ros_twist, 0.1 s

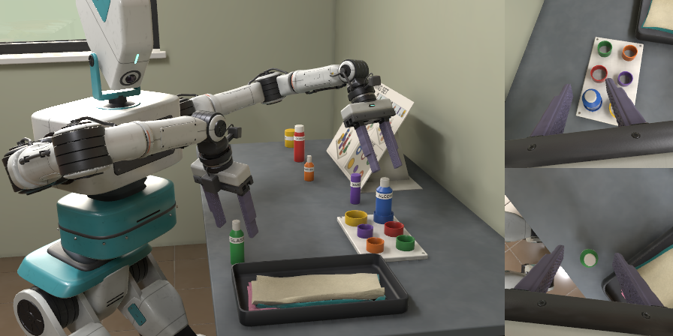R 364 40 93, 3 31 -95, 100 -9 0, 82. L 568 404 164, 49 -28 -82, -50 -87 0, 56. Base. Camera 1102 -1002 654, -52 79 -32, 84 55 -2

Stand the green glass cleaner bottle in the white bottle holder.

right_twist: {linear: {x: 0.000, y: -0.001, z: -0.105}, angular: {x: -0.02, y: 0.01, z: 0.05}}
right_gripper: {position: 0.050}
left_twist: {linear: {x: 0.000, y: 0.000, z: 0.000}, angular: {x: 0.00, y: 0.00, z: 0.00}}
left_gripper: {position: 0.056}
cmd_vel: {linear: {x: 0.000, y: 0.000}, angular: {z: 0.00}}
